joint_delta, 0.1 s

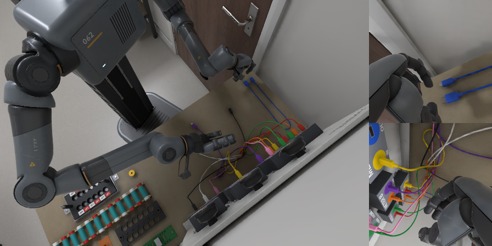R joints 31 60 -65 118 12 -16 -127, 561 -23 205, 66 73 19, 2 23 -97, 24, tips 17 26 124, 25 67 125, 6 67 125, -13 40 67. L joints -6 27 -27 113 -17 -98 108, 451 306 42, 15 -3 -99, -21 -98 0, 14, tips 17 -25 107, 26 -68 109, 6 -44 75, -13 -40 66. Torso joints 739. Base. Camera 587 -229 911, -25 23 -94, 82 56 -8

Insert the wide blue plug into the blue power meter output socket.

R500501500501500499500499t500500500i500500500m500501500r500500500 L499503497494501506507500t500500500i500500500m500500500r500500500 B500500500
